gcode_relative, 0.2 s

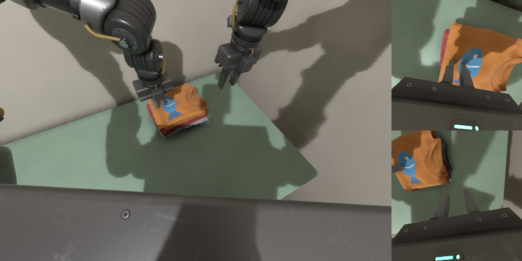R 494 -76 207, 6 13 -99, 51 -86 -8, 34. L 476 158 111, 11 6 -99, 51 -86 0, 14. Base. Camera 118 4 529, 51 3 -86, 5 -100 0

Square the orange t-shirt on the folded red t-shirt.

T2 G91 G1 X-1.4 Y0.7 Z-10.4
